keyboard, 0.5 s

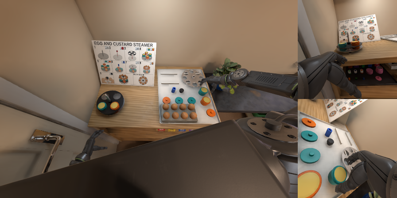R 397 554 410, 0 100 0, -63 0 78, 70, tips 12 -2 104, 20 81 105, 6 80 105, -8 34 56, -18 33 50. L -265 623 84, 48 78 41, 33 27 -90, 81, tips 13 10 103, 18 -89 104, 3 -90 105, -11 -90 102, -24 -88 86. Base. Head -15 60. Camera 631, 0 87 50, 100 0 0

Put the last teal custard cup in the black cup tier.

R> d1 f15 x1
